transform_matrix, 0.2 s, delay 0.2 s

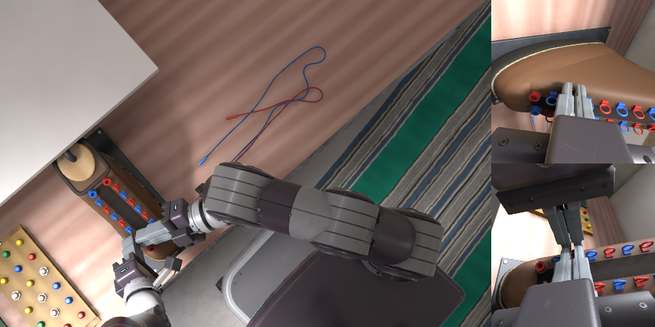R 407 140 982, 43 83 -35, 71 -7 71, 6. L 417 170 975, 67 -28 -69, 71 -7 71, 6. Base. Camera 258 -5 2266, 8 -9 -99, -73 -69 0
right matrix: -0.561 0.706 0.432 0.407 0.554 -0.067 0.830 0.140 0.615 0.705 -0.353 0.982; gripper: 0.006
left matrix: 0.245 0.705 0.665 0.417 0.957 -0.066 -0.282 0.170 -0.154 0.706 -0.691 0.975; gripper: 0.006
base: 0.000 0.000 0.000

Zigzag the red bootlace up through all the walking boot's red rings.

right matrix: -0.561 0.706 0.432 0.405 0.555 -0.066 0.829 0.139 0.614 0.705 -0.355 0.983; gripper: 0.016
left matrix: 0.245 0.706 0.665 0.418 0.957 -0.066 -0.282 0.174 -0.155 0.705 -0.692 0.974; gripper: 0.000
